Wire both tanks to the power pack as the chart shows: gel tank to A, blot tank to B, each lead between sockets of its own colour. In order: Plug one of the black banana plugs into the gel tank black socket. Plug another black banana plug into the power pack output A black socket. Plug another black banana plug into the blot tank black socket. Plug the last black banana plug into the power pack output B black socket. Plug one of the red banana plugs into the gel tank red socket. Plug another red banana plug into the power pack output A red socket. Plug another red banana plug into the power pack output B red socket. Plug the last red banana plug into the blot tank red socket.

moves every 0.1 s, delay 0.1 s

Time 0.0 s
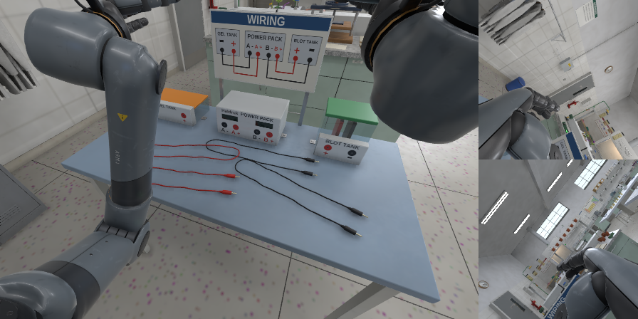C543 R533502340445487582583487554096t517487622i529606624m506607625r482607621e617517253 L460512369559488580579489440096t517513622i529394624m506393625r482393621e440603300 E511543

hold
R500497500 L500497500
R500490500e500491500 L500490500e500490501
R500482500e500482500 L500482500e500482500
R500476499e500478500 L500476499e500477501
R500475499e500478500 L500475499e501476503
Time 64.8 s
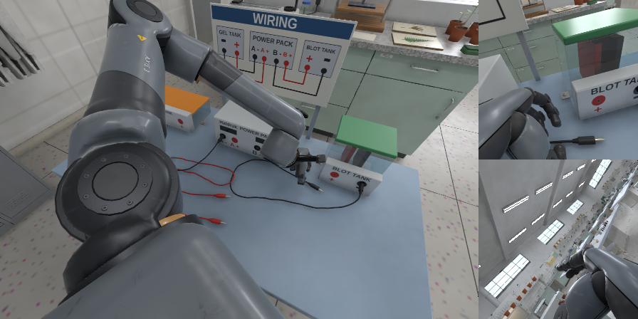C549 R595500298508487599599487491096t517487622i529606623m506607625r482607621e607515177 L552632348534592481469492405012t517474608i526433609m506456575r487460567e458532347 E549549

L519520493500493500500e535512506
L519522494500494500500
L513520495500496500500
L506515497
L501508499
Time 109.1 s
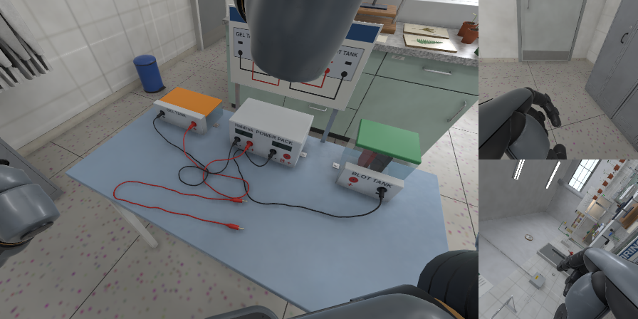C549 R488500345418487555557487581076t517487622i529605624m506555603r486555608e599515296 L370616290448571546553485583013t517474607i526433609m506456575r487460567e375534226 E488549

Rr500493474
hold
Rr500500495
R500504499498503499500t500505502i499490502r500501495
R500510496495508498500t500511502i498484500
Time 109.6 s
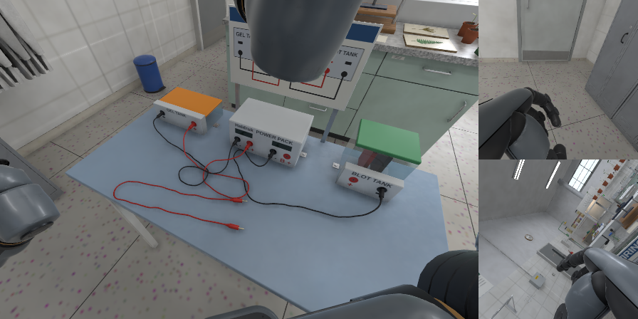C549 R488501345418487556557487581071t517487622i529605624m506544575r487540569e599515296 L370616290448571546553485583013t517474607i526433609m506456575r487460567e375534226 E488549

R499516494492512498500i499485498
R499520493489514497500t500511500i499488492
R499522492488515497500t500510496i499489486
R499523492488516498500t500510491i499489487
R499523492488516498500t500512485i499490492e463487513
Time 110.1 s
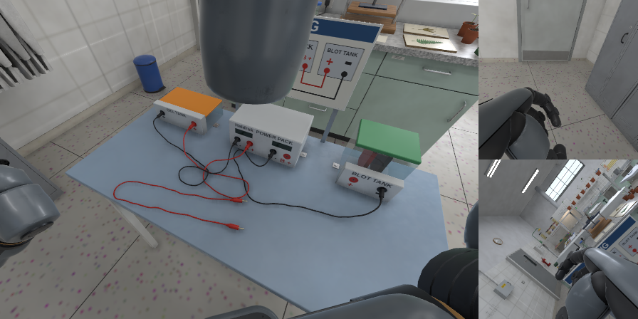C549 R489511342433502574574497567041t517504622i527580614m506544575r487540566e588511303 L370616290448571546553485583013t517474607i526433609m506456575r487460567e375534226 E488549

R498523493488516499500t500511487i499490497e463482506
R498523493488516499500t500511492i499495500e464479501
R497524493488516499500t500510497i499495500e464476495
R498524493488516500500t500506499i500496500e465473488
R498524493488516501500e467475486
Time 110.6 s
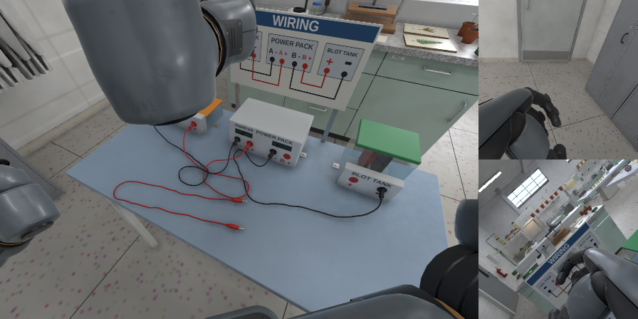C549 R488526338460523589592509539018t517522608i526569609m506544575r487540566e566498303 L370616290448571546553485583013t517474607i526433609m506456575r487460567e375534226 E488549

R498524493488516502500t500501500e467481488
R498525493489516502500t500502500e469488492
R497526494489516502500t500502500e471494496
R497526495488515502500t500500499i500499500e473499499
R497527495488515503500t500502499i500496499m500500498r500500499e475501500
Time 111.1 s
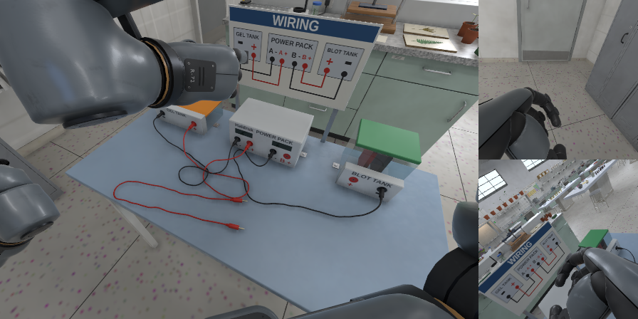C549 R488539335484539591598517510014t517524608i526567609m506544575r487540566e552492300 L370616290448571546553485583013t517474607i526433609m506456575r487460567e375534226 E488549

R496527495489516504500t500502500i500501500m500501500r500500501e475501498
R496528495490516504500i500501500m500500501e475501497
R495528495490516505500m500500501r500500501e477501496
R495528495491516505500e478502496
R495529496491516505500e478504497
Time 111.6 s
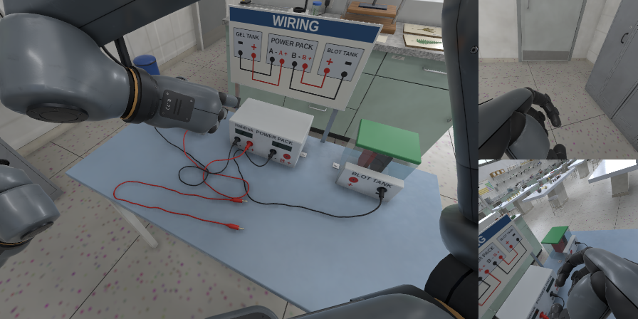C549 R487555332507555583594524476012t517526608i526566609m506544575r487540567e538493298 L370616290448571546553485583013t517474607i526433609m506456575r487460567e375534226 E488549

R495530496491516505500e481509502
R495530497492517506500e485516510
R495531498493517506500
R494531499493517506500
R494532498493517506500
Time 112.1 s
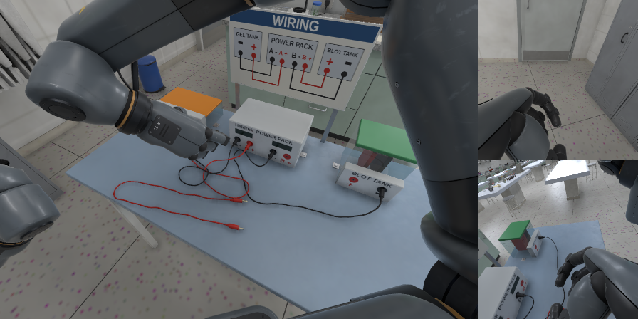C549 R484572330526568569579527444012t517527608i526566609m506544575r487540567e528499301 L370616290448571546553485583013t517474607i526433609m506456575r487460567e375534226 E488549

R494532498494517505500
R493532499494517505500
R492532500494517505500
R492532500495518505500
R492532501496518505500
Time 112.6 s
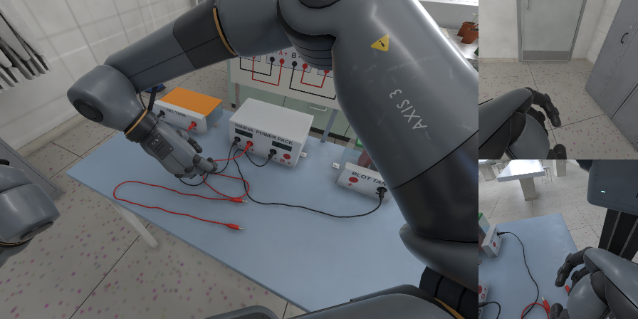C549 R481590328538578549553525419012t517527608i526566609m506544575r487540567e524514309 L370616290448571546553485583013t517474607i526433609m506456575r487460567e375534226 E488549

R492533501496518505500
R492533501496518505500
R491533502496518504500
R491532503495518504500
R491533504495518504500
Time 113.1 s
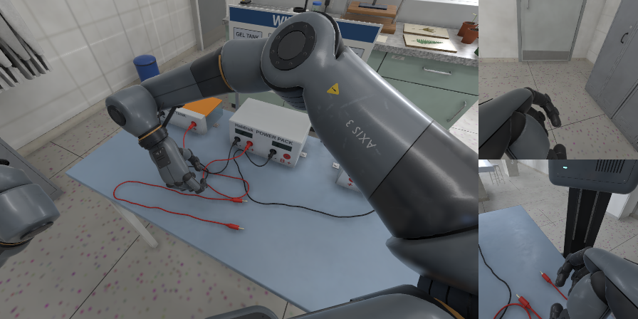C549 R476608328546584528520521404012t517527608i526566609m506544575r487540567e522531315 L370616290448571546553485583013t517474607i526433609m506456575r487460567e375534226 E488549

R491533504496518503500
R490532504496518503500
R490532505496518503500
R491529505496517503500
R493523504497513503500
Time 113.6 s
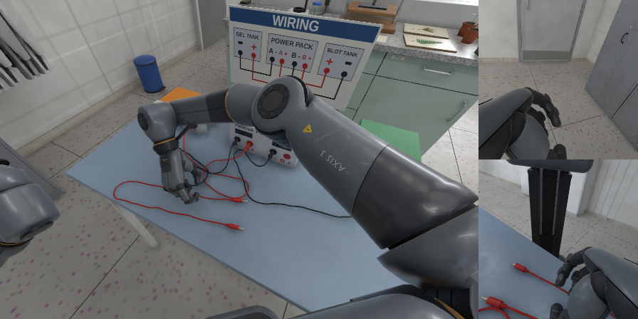C549 R471626330547588504485512402012t517526608i526566609m506544575r487540567e520550316 L370616290448571546553485583013t517474607i526433609m506456575r487460567e375534226 E488549

R495515502498508502500
R498507501499504501500
hold
hold
hold
R511508501501499502500
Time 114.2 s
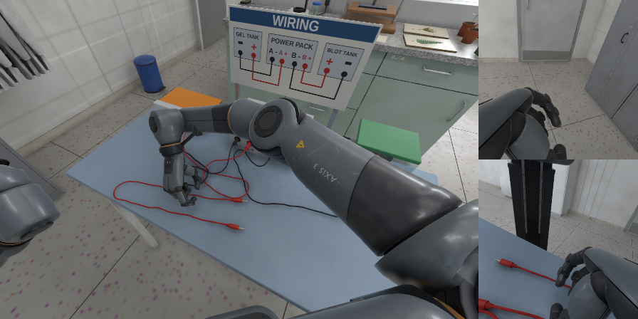C549 R469632330545589496474509404012t517526608i526566609m506544575r487540567e519559315 L370616290448571546553485583013t517474607i526433609m506456575r487460567e375534226 E488549

R522516502501499504500
R526518503500500505500e525493512
R522514502500500504500e522494508
R512508501
hold
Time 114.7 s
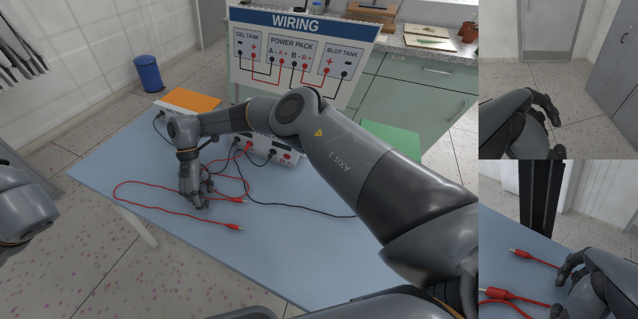C549 R478639331539592497474508404012t517526608i526566609m506544575r487540567e529556320 L370616290448571546553485583013t517474607i526433609m506456575r487460567e375534226 E488549

hold
hold
R501500500
R502502502500502501500
R502504503500504501500
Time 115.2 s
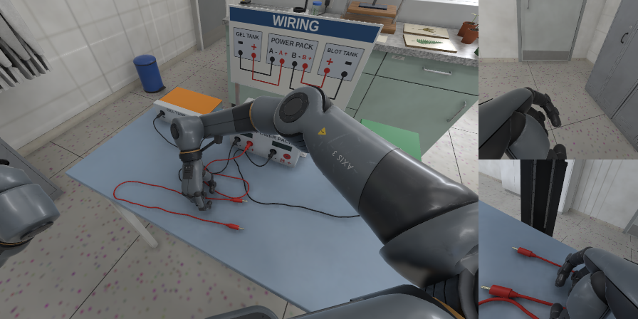C549 R479640332539592497474508404012t517526608i526566609m506544575r487540567e530556320 L370616290448571546553485583013t517474607i526433609m506456575r487460567e375534226 E488549

R501505503500504500500
R500505501
R500505500
R500505500
R500506500
